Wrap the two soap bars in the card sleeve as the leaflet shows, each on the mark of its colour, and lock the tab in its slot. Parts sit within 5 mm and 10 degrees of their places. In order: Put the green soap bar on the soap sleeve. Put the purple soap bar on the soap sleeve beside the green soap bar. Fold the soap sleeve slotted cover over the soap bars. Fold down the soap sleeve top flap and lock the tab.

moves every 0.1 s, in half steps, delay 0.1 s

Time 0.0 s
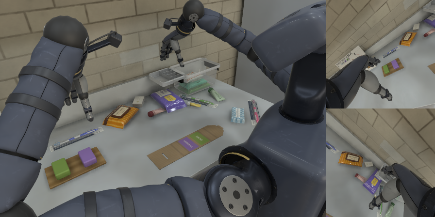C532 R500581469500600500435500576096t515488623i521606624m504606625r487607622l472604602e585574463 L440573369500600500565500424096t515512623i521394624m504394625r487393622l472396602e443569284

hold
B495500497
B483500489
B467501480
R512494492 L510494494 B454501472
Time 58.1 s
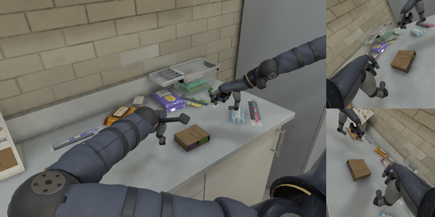C532 R548623440476597500409477533027t516518606i516576607m506543574r490540566l478539560e654548420 L491624404510596524494525403027t516483606i516424608m506457574r490460566l478461560e455569295

hold
hold
hold
hold
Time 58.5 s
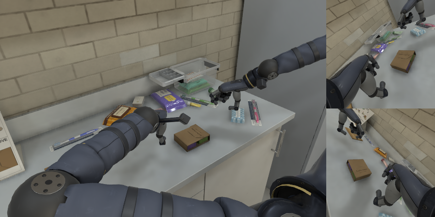C532 R548623440476597500409477533027t516518606i516576607m506543574r490540566l478539560e654548420 L491624404510596524494525403027t516483606i516424608m506457574r490460566l478461560e455569295

hold
hold
hold
hold
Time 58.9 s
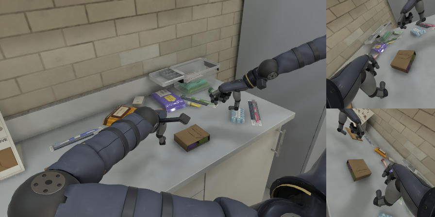C532 R548623440476597500409477533027t516518606i516576607m506543574r490540566l478539560e654548420 L491624404510596524494525403027t516483606i516424608m506457574r490460566l478461560e455569295

done
